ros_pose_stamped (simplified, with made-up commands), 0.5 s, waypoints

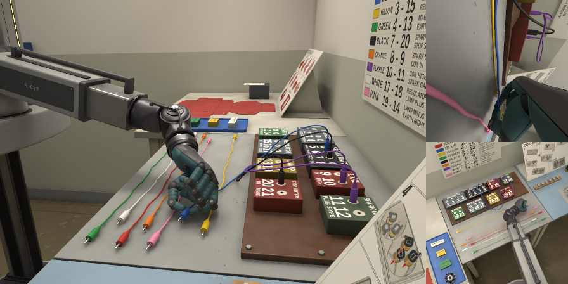R 670 -275 16, -22 -81 -54, 97 -26 0, 0, tips 18 37 103, 19 59 104, 7 32 77, -8 29 69, -17 30 61. Base. Camera 829 -762 314, -19 93 -30, 98 20 -2
pose: {position: {x: 0.6705, y: -0.2745, z: 0.0160}, orientation: {x: 0.696, y: 0.534, z: -0.381, w: 0.292}}
gripper: {position: 0.0000}
thumb: {thumb_x: 0.0176, thumb_y: 0.0371, thumb_z: 0.1035}
index: {index_x: 0.0188, index_y: 0.0592, index_z: 0.1037}
middle: {middle_x: 0.0067, middle_y: 0.0324, middle_z: 0.0775}
ring: {ring_x: -0.0078, ring_y: 0.0291, ring_z: 0.0694}
little: {little_x: -0.0166, little_y: 0.0303, little_z: 0.0608}
base: {forward: 0.0000, left: 0.0000, turn_left: 0.000}

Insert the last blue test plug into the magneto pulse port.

pose: {position: {x: 0.6699, y: -0.2739, z: 0.0297}, orientation: {x: 0.696, y: 0.535, z: -0.381, w: 0.292}}
thumb: {thumb_x: 0.0175, thumb_y: 0.0396, thumb_z: 0.1023}
index: {index_x: 0.0188, index_y: 0.0566, index_z: 0.1025}
middle: {middle_x: 0.0068, middle_y: 0.0332, middle_z: 0.0748}
ring: {ring_x: -0.0079, ring_y: 0.0289, ring_z: 0.0666}
little: {little_x: -0.0161, little_y: 0.0311, little_z: 0.0613}
base: {forward: 0.0001, left: 0.0001, turn_left: 0.000}
